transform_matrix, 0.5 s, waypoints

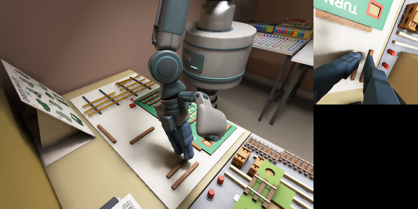R 515 372 729, -4 40 -91, -14 90 40, 13. Base. Camera 744 575 1126, -43 -67 -60, -83 56 -2
matrix: -0.989 -0.144 -0.037 0.515 -0.147 0.903 0.404 0.372 -0.025 0.405 -0.914 0.729; gripper: 0.013
base: 0.000 0.000 0.000

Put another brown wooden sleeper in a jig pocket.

matrix: -0.989 -0.147 -0.023 0.521 -0.143 0.901 0.411 0.374 -0.040 0.409 -0.912 0.725
